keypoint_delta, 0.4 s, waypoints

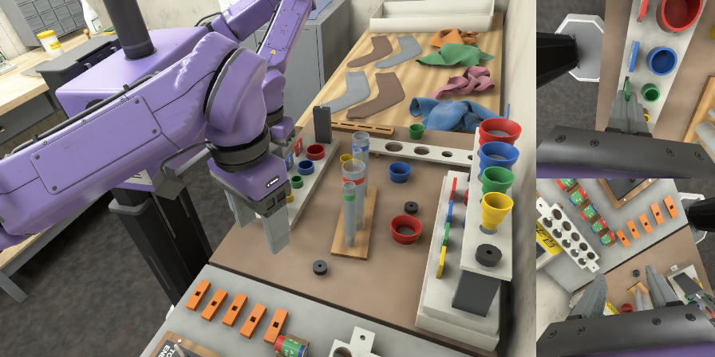R -66 345 322, 0 100 0, -66 0 75, 59. L -61 508 674, 0 100 -1, 90 0 -45, 5. Base. Camera 583, -10 63 77, 99 16 0

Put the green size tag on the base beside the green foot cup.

R500500500 L500507500496500503505499498 B500500500
